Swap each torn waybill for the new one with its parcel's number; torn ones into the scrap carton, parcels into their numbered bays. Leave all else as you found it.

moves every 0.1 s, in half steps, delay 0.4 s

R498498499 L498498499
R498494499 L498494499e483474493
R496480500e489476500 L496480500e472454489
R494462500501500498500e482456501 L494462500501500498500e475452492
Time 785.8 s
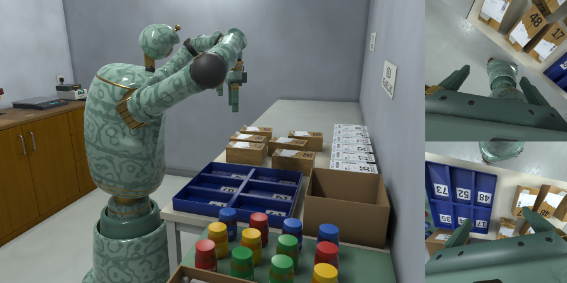C517 R520562533499600500495500600110e501522465 L508561614499600500505501400110e476512678

R496450500e479448504 L494450500e483454493
R497452501e481448505 L498452499e487456495
R500458500e483452504 L500458500e489460495
R500460500e485456505 L502462501e491462496
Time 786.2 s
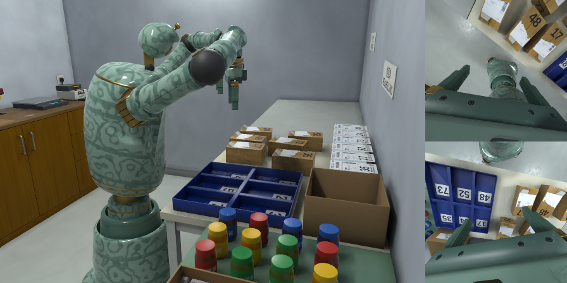C517 R520559533499600500495500600110e500520465 L507558614499600501505501400110e472507677

R498462499e488458504 L500464500e491462496
R500464500e488458504 L500462500e491462496
R500466500e488460504 L500464500e493464497
R500466500e490460504 L500466500e493464495
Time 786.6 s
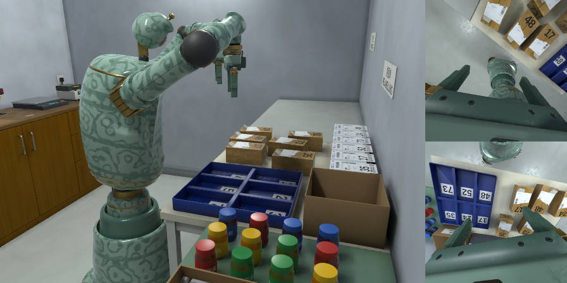C517 R520549533500600500495500600110e495509466 L507548614500600501505501400110e469497675

R502470501e490462504 L502470501e495466496
R502484501500500500500e494472504 L502484501e500476500
Le502490501
hold
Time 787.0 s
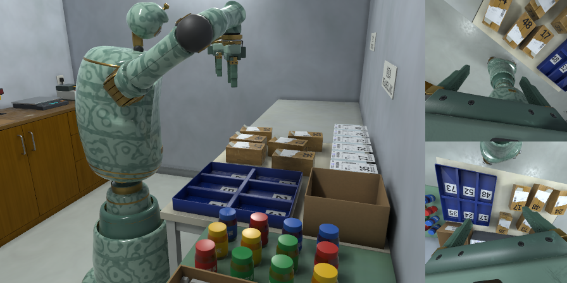C517 R520541533500600500495500600110e492499467 L507540614500600501505501400110e468489674

L500500500
R498496499500500500500 L498498499500500500500
hold
B500500498
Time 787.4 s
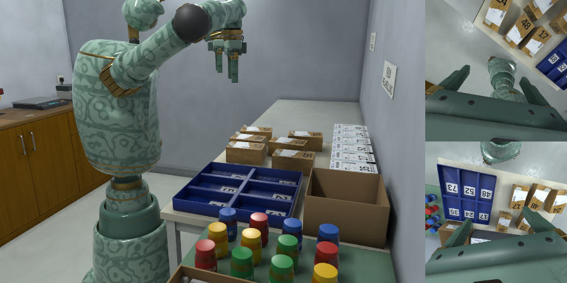C517 R520538533499600500495500600110e491494468 L508537614500600501505501400110e467484674

L500498500 B501501491
B502501482
B502502473
B503503465
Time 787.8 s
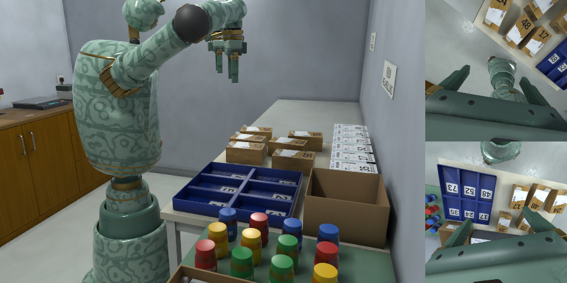C517 R520538533499600500495500600110e491494468 L508537614499600501505501400110e467484673

B504503456
B505503449
B506504443
B506504437
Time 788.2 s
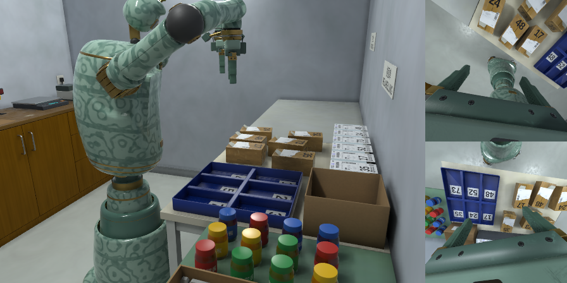C517 R519538527499600500501500600110e487494464 L512537608499600501498501400110e473484671

B506505431
B507505427
B508505423
B508505421
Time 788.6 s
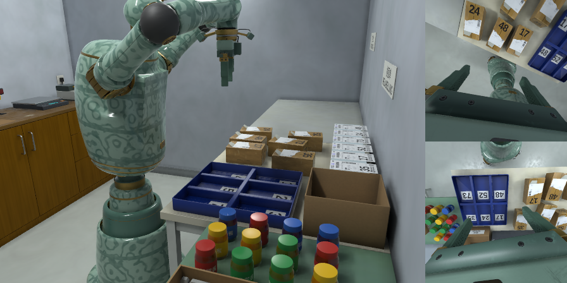C517 R514538511499600500517500598110e473494455 L520537592500600501482501402110e491484662

B508505420
B508505420
B507506420
B507506422
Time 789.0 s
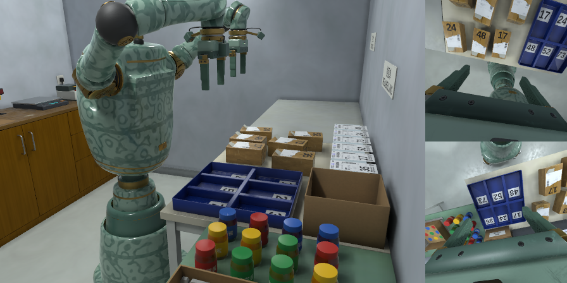C517 R502538492499600500539500592110e450494446 L526537569500600501460501408110e514484643

R499498502 B507505424
B507504428
B507504433
B506505439
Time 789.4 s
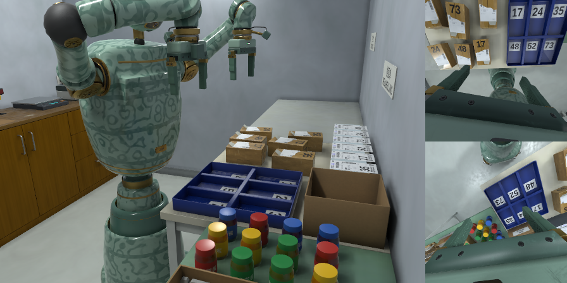C517 R485538474499600500561500580110e423494442 L527537543500600501439501421110e533484618

B505504445
B505503451
B504503459
B503503467
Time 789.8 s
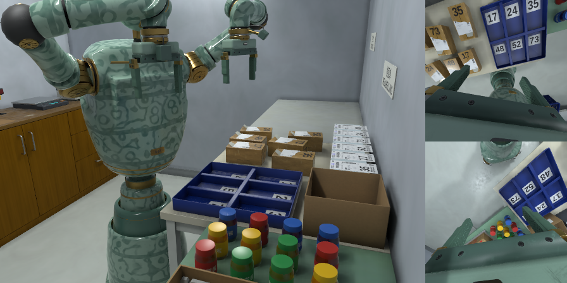C517 R467538461499600501576500565110e399494445 L523537520500600501424501436110e545484591

B502502476
B502501485
L499498502 B501500493
hold
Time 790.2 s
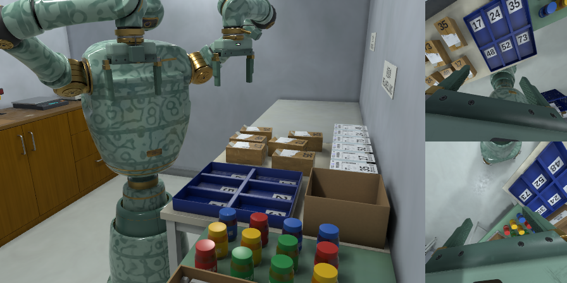C517 R453538456499600501585500553110e383494449 L517537506500600501415501447110e550484572

hold
hold
hold
hold
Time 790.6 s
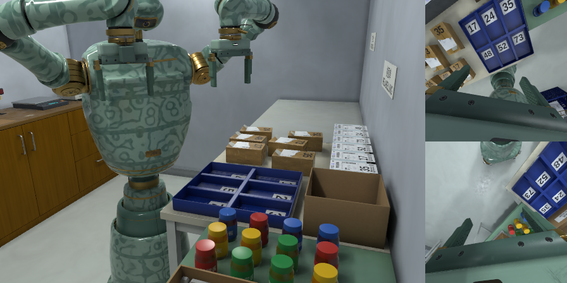C517 R450538455499600501587500550110e378494451 L516537502500600501413501450110e551484565

L536516517500476500500
L575532533500450500500
L590538539500442500500e539546559
L590538539500442500500e538554556
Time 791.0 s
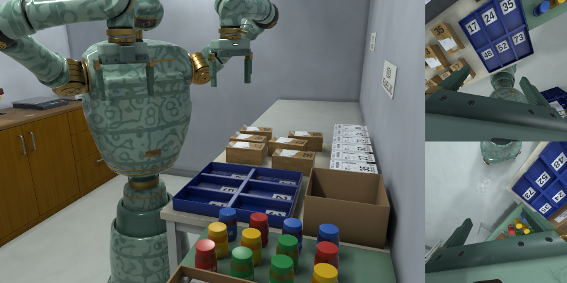C517 R450538455499600501587500550110e378494451 L516537502500600501413501450110e551484565

L588538538500442500500e532558554
L588536538500442500500e525554555
L590538539501440498500e521556550
L590538539501440498500e516552545
